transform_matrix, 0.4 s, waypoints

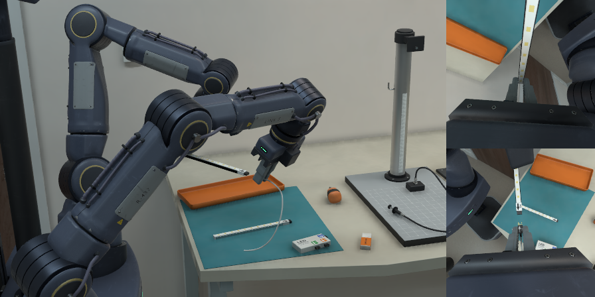R 445 165 188, -37 34 -87, 67 74 0, 9. L 278 318 199, -38 34 -86, -67 -74 0, 11. Camera 359 -1314 830, 0 93 -36, 100 -2 -4
right matrix: -0.639 0.675 -0.370 0.445 0.585 0.738 0.336 0.165 0.500 -0.002 -0.866 0.188; gripper: 0.009
left matrix: 0.638 -0.672 -0.376 0.278 -0.580 -0.741 0.340 0.318 -0.507 0.001 -0.862 0.199; gripper: 0.011

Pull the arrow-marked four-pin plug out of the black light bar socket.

right matrix: -0.644 0.669 -0.370 0.447 0.580 0.743 0.334 0.163 0.499 0.001 -0.867 0.188; gripper: 0.000
left matrix: 0.638 -0.672 -0.376 0.278 -0.580 -0.741 0.339 0.318 -0.507 0.002 -0.862 0.199; gripper: 0.000
